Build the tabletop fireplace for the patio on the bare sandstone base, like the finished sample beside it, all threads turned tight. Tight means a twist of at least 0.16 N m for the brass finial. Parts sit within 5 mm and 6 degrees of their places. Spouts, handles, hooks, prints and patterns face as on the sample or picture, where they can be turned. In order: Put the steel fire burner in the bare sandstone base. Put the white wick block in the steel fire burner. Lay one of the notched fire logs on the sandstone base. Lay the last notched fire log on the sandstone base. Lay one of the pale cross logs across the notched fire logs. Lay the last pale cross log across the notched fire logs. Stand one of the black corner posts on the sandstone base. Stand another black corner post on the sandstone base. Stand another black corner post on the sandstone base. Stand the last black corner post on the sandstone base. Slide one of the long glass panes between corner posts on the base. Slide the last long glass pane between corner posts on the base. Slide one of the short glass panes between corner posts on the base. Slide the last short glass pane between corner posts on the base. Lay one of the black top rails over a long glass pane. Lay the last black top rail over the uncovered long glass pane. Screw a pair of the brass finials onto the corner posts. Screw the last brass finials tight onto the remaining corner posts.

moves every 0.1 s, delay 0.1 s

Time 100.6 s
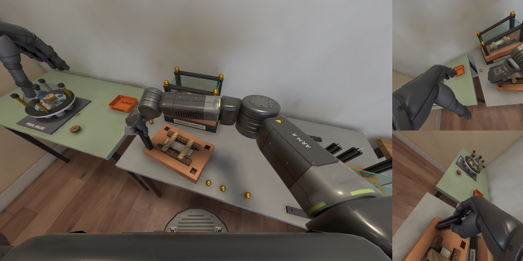C553 R444618339501600504408499539020t515529625i521565625m504563626r488558622l472559609e544567315 L413544326500600500500500400096t515512623i521394624m504394625r487393622l472396602e370548264 E500551

R501506499e497500500
R501504499e497503499
R501503499
hold
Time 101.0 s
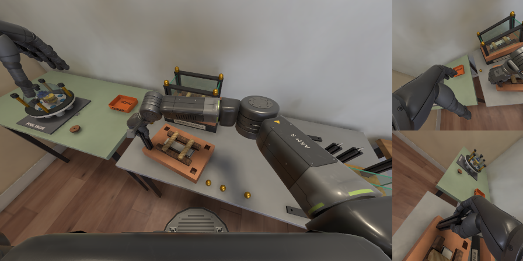C553 R444620339501600504408499539020t515529625i521565625m504563626r488558622l472559609e544568315 L413544326500600500500500400096t515512623i521394624m504394625r487393622l472396602e370548264 E500551

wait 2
Rt501516495i499490497m500492497
Rt500505499i500497499m500497499
Rt500499500i500501500m500501500r500501500l500501500
Rt500499500m500502500r500502500l500502500
Rt500499500i500502500m500502500r500503500l500503500
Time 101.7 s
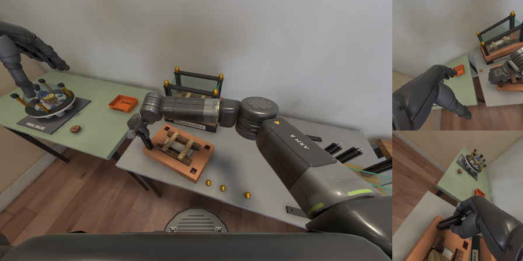C553 R444620339501600504408499539023t515527625i521566626m504565626r488559622l472560609e544568315 L413544326500600500500500400096t515512623i521394624m504394625r487393622l472396602e370548264 E500551

Rt500498500i500502500m500502500r500503500l500503500
R501496499t500495500i500506500m500506500r500507500l500507500
R501494499t500490499i500510500m500511499r500513500l500512501
R501488499t500487499i500515500m500514499r500517500l500518500
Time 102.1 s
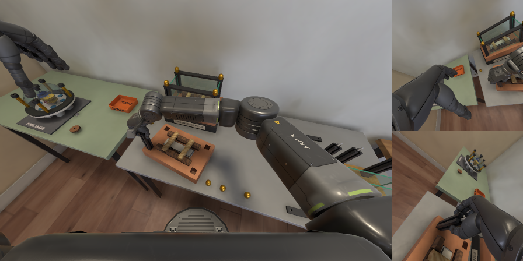C553 R444619339501600504408499539034t515522625i521572626m504571626r488566622l472567609e544567315 L413544326500600500500500400096t515512623i521394624m504394625r487393622l472396602e370548264 E500551

R501482499t500489500i500511500m500512499
R502475499i500505500r500510499l501510499
R503470499500501500500l500506500
R507466498500507500500
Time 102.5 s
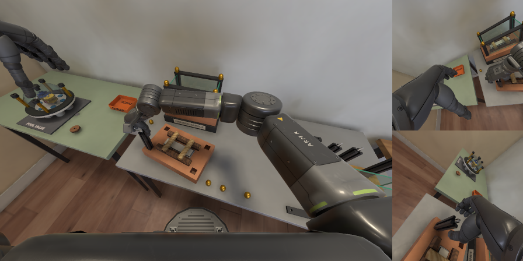C553 R444612339501600504408499539056t515511625i521582626m503582625r488580622l472582609e544564315 L413544326500600500500500400096t515512623i521394624m504394625r487393622l472396602e370548264 E500551

R515466497500513500500r500501500
R534471496500517500500e528482505
R551478495499517501500e543484505
R564488495499516501500
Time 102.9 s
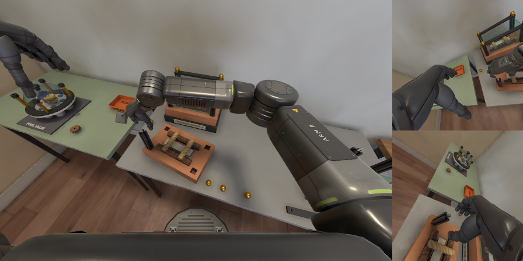C553 R457599338501600504418498558056t515511625i521582626m503583625r488582621l472585609e556555318 L414544326500600500500500400096t515512623i521394624m504394625r487393622l472396602e371548264 E500551

R569497495499514500500
R570502495500512500500
R570506495500510500500e560502487
R569509494499509500500
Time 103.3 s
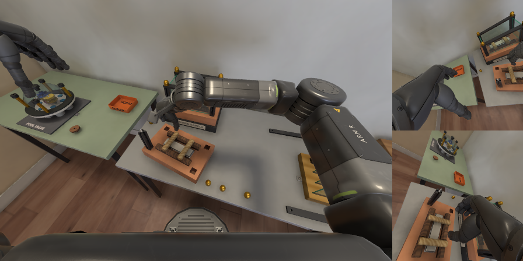C553 R481598337500600504429497570056t515511625i521582626m503583625r488582621l472585609e575555316 L413544326500600500500500400096t515512623i521394624m504394625r487393622l472396602e370548264 E500551

R569510494499508500500
R570510495499508500500
R570508495499509500500
R570508495499509499500e555500459
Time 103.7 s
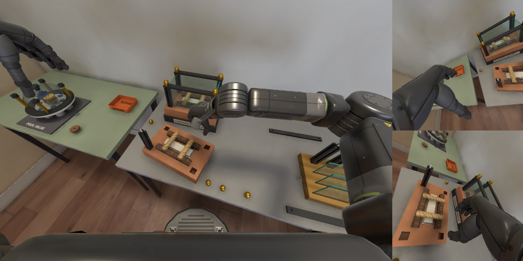C553 R513602335500600503440498580056t515511625i521582626m503583625r488582621l472585609e606558302 L413544326500600500500500400096t515512623i521394624m504394625r487393622l472396602e370548264 E500551

R569507494499509499500e552496454
R568506494500509500500e547495449
R568504495500510500500
R569503495499511500500
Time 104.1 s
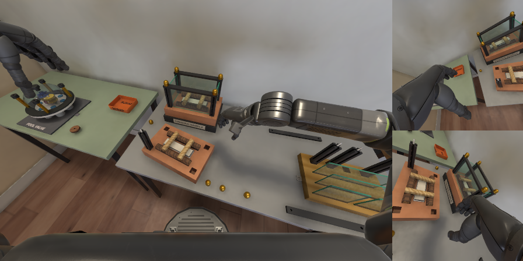C553 R537605333500600503449498586056t515511625i521582626m503583625r488582621l472585609e622557287 L413544326500600500500500400096t515512623i521394624m504394625r487393622l472396602e369548263 E500551

R569502495499511500500
R569501495499511500500
R569500495500512500500
R569499495500512500500
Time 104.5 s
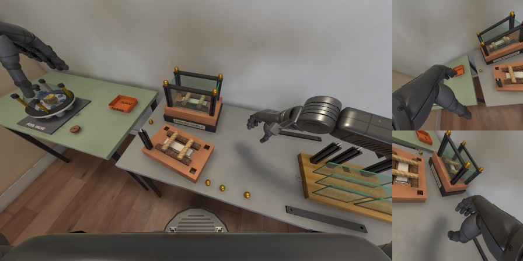C553 R566606331500600502464498593056t515511625i521582626m503583625r488582621l472585609e636555262 L413544326500600500500500400096t515512623i521394624m504394625r487393622l472396602e369548264 E500551

R568498495500512500500
R569496496499513500500
R569496495499513500500
R569496495499513500500
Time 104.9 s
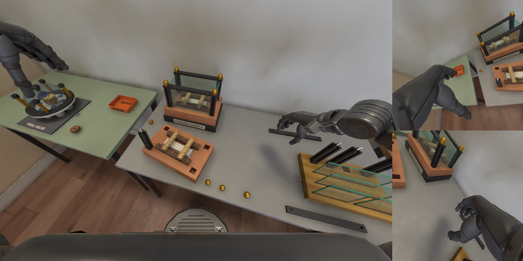C553 R598605328500600501483499599056t515511625i521582626m503583625r488582621l472585609e640550236 L413544326500600500500500400096t515512623i521394624m504394625r487393622l472396602e369548264 E500551

R568497495500514500500e499496471
R567498495500514500500e498499476
R567499496500515500500
R563502495499515499500
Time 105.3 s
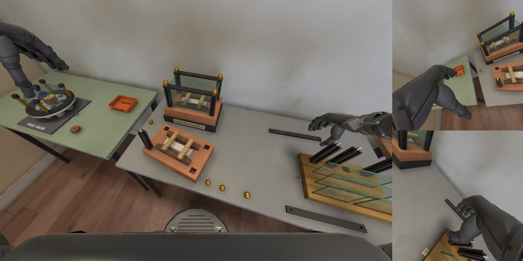C553 R626604326499600501504499600056t515511625i521582626m503583625r488582621l472585609e639549225 L413544326500600500500500400096t515512623i521394624m504394625r487393622l472396602e369548264 E500551

R556506495499515499500
R543510496500514500500
R530512497500513500500
R516509498
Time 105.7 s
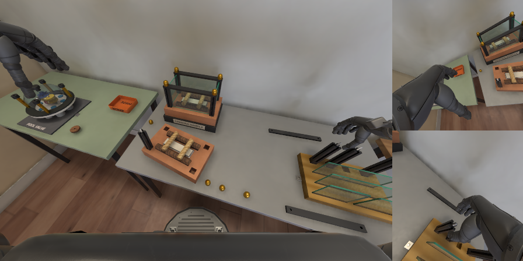C553 R644608324499600501521500598056t515511625i521582626m503583625r488582621l472585609e639548223 L413544326500600500500500400096t515512623i521394624m504394625r487393622l472396602e369548264 E500551

R505503500500503499500
hold
R498499501
hold
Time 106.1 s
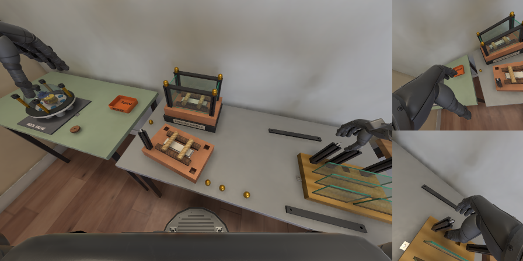C553 R647609324500600500526500596056t515511625i521582626m503583625r488582621l472585609e639548223 L413544326500600500500500400096t515512623i521394624m504394625r487393622l472396602e369548264 E500551

hold
hold
R498500502
R497500502
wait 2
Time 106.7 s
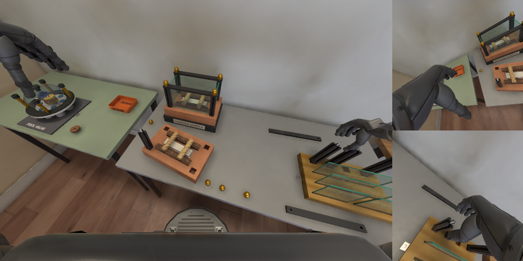C553 R646609324500600500526499597056t515511625i521582626m503583625r488582621l472585609e639548224 L413544326500600500500500400096t515512623i521394624m504394625r487393622l472396602e369548264 E500551

hold
R500505501t500503500i500496500m501496500r500496500l501497500
R500512501t500504500i500495500m501495500r500495500l501496500
R500518500t500504500i500495500m500495500r500495500l500496500
R499520500t500504500i500494500m500495500r500495500l500496500
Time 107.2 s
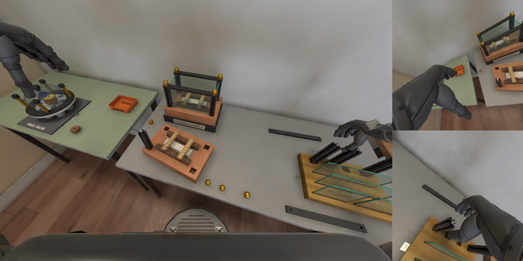C553 R646613325500600500526500597050t515514625i521578626m504579625r488578621l473582609e639548225 L413544326500600500500500400096t515512623i521394624m504394625r487393622l472396602e369548264 E500551

R499519501t500504500i500494500m500495500r500495500l500496500
R500518500t500504500i500494500m500495500r500495500l500496500
R500515500t500505500i500494500m500495500r500495500l500496500
R499511500t500505500i500494500m500495500r500495500l500496500
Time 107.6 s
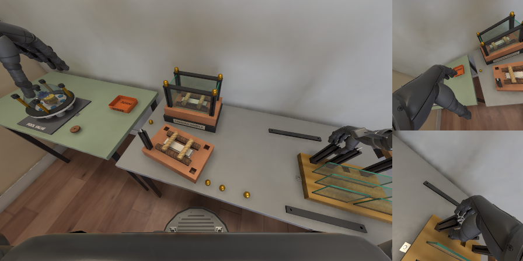C553 R646620324500600500526500597040t515518625i521572626m504574625r488573621l473577609e639548226 L413544326500600500500500400096t515512623i521394624m504394625r487393622l472396602e369548264 E500551

R499505501t500505500i500494500m500495500r500495500l500496500
Rt500506500i500494500m500495500r500495500l500496500
Rt500506500i500494500m500495500r500495500l500495500
Rt500506500i500494500m500495500r500495500l500495500
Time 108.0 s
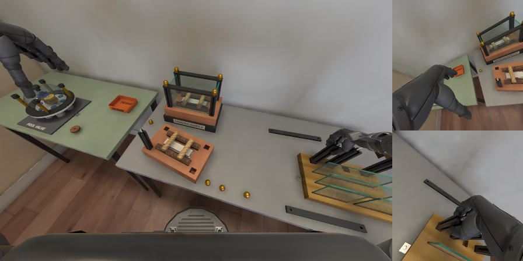C553 R646623324500600500526500597026t515524625i521564626m504567625r488566621l472572609e639548227 L413544326500600500500500400096t515512623i521394624m504394625r487393622l472396602e369548264 E500551

Rt500501499i500499499m500495500r500495500l500495500
Rm500495500r500495500l500495500
Rt500507498i499494498m500499499r500494500l500493500
Rt501517497i499490498m500499499r500495500l500491500
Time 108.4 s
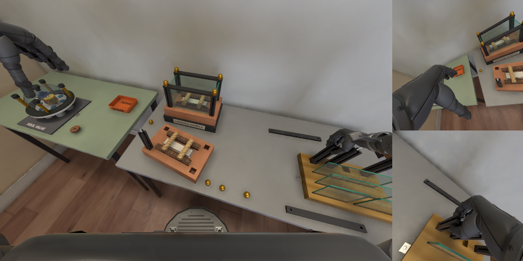C553 R646623324500600500526500597023t515524625i521563625m504562626r488560621l472566609e639548227 L413544326500600500500500400096t515512623i521394624m504394625r487393622l472396602e369548264 E500551

Rt502525493i499486496m500497498
Rt503526492i499485495m500494498
Ri499483494m500493497r500499500
hold
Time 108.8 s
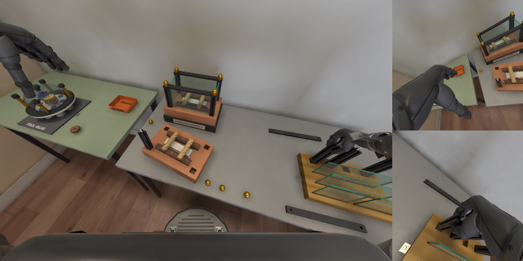C553 R646623324500600501526499597020t514528624i521563626m504563625r488556621l472558609e639548227 L413544326500600500500500400096t515512623i521394624m504394625r487393622l472396602e369548264 E500551

hold
R499484500
R496469500e499501491
R478462502500496500500
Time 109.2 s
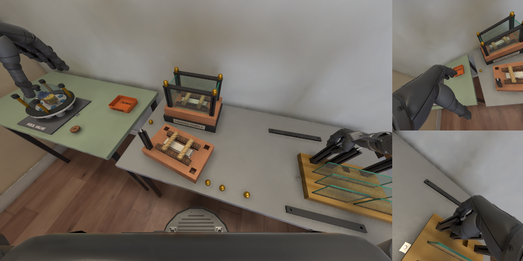C553 R646619324500600501526499596020t514528624i521563626m504563625r488556621l472557609e639548225 L413544326500600500500500400096t515512623i521394624m504394625r487393622l472396602e369548264 E500551

R458466504501492500500
R442473508501488501500
R436481512501486501500
R433488515502484501500
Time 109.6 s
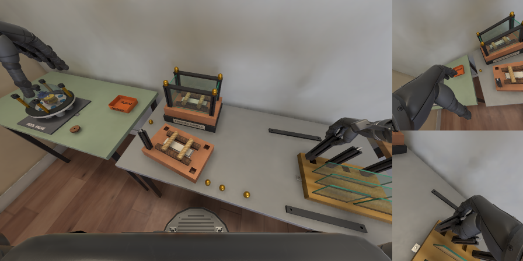C553 R628607327500600502514498599020t514528624i521563626m504563625r488556621l472557609e639548226 L413543326500600500500500400096t515512623i521394624m504394625r487393622l472396602e369548264 E500551

R434492516502484500500
R435494517502484500500
R435494517502484501500
R435496517502483501500
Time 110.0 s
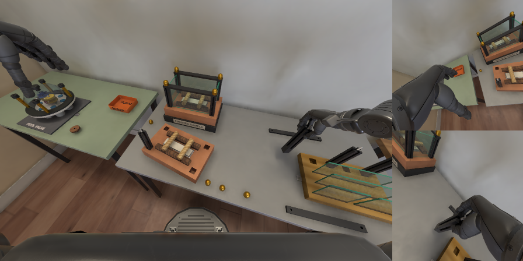C553 R601604333499600504491495600020t514528624i521563626m504563625r488556621l472557609e640551239 L413544326500600500500500400096t515512623i521394624m504394625r487393622l472396602e369548264 E500551

R434496517503483500500
R435497518503483500500e491507550
R434497518503483500500e487503553
R435497518503483500500e482504554
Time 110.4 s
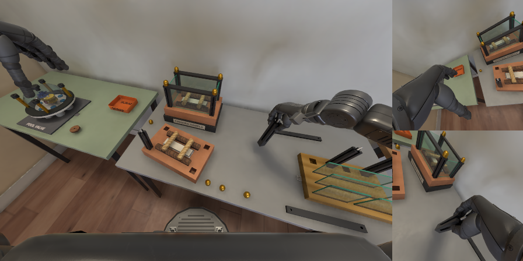C553 R577603339498600507470493595020t514528624i521563626m504563625r488556621l472557609e638554254 L413544326500600500500500400096t515512623i521394624m504394625r487393622l472396602e369548264 E500551

R435497518503483499500
R435497518503484499500
R434496517503484500500
R435496516502485500500e464502550
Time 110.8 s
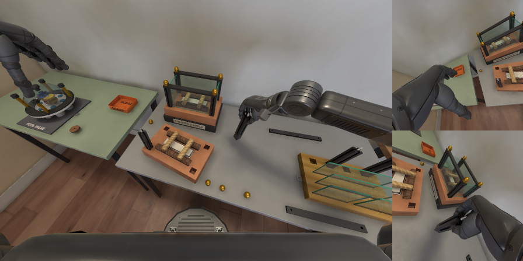C553 R550602347497599510448490585020t514528624i521563626m504563625r488556621l472557609e629556277 L413544326500600500500500400096t515512623i521394624m504394625r487393622l472396602e369548264 E500551

R435495516503485499500
R435494516503485499500
R436493515503486500500
R436491515503487500500e449498537
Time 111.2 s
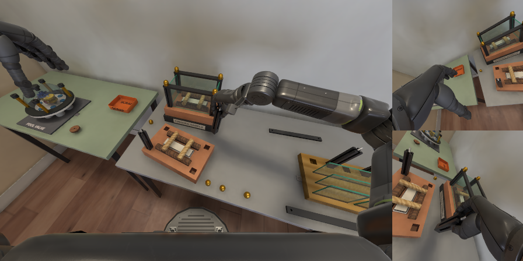C553 R519600355496599512429488569020t514528624i521563626m504563625r488556621l472557609e608557301 L413544326500600500500500400096t515512623i521394624m504394625r487393622l472396602e370548263 E500551

R436491515503488499500e447494533
R435489514503490499500e444493529
R436489513502491500500e442495524
R437490512502492500500e440497519
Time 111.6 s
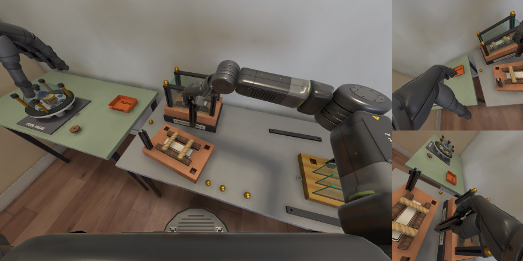C553 R492597362495599515418488556020t514528624i521563626m504563625r488556621l472557609e585555313 L413544326500600500500500400096t515512623i521394624m504394625r487393622l472396602e370548263 E500551

R438495511502493500500e440497514
R445507507502494500500t502523492
R456519504502495500500
R474528500501497500500
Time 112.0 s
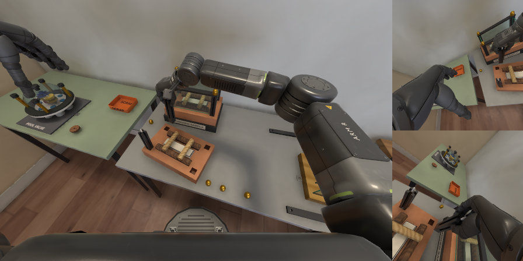C553 R467598366494599516413487547020t514528624i521563626m504563625r488556621l472557609e562556317 L413544326500600500500500400096t515512623i521394624m504394625r487393622l472396602e370548263 E500551

R490528497
R500518497
hold
R502499499
